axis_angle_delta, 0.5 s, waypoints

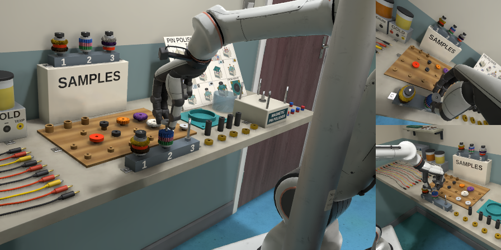R 475 112 107, -1 0 -100, 100 3 -1, 24, tips 22 43 176, 34 88 178, 9 88 178, -14 61 80, -31 59 72. Base. Camera -360 558 463, 80 -49 -36, -49 -87 10

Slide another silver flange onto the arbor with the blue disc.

position: 0.1 0.0 -0.8; gripper: 0.9; thumb: 0.2 2.3 -0.7; index: -0.2 -1.2 -0.4; middle: 0.0 -1.0 -0.4; ring: 0.0 0.0 0.0; little: 0.1 0.0 0.0
